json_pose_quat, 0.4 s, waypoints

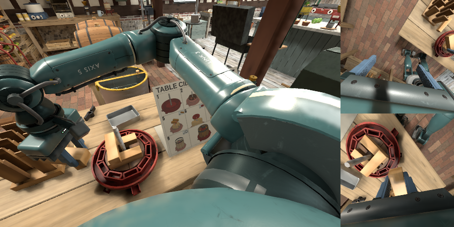R 394 -18 201, 1 0 -100, -65 76 0, 34. L 334 363 466, 0 0 -100, 0 -100 0, 110. Base. Head -46 43. Camera 87 -59 525, 51 -53 -68, -72 -70 0
{"right": {"position": [0.394, -0.018, 0.201], "rotation": [0.003, -0.344, 0.939, -0.002], "gripper": 0.034}, "left": {"position": [0.334, 0.363, 0.466], "rotation": [0.001, 1.000, 0.000, 0.000], "gripper": 0.110}, "base": [0.000, 0.000, 0.000], "head": [-0.800, 0.749]}

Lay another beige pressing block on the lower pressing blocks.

{"right": {"position": [0.376, -0.103, 0.247], "rotation": [-0.002, -0.061, 0.998, -0.004], "gripper": 0.000}, "left": {"position": [0.334, 0.363, 0.467]}}
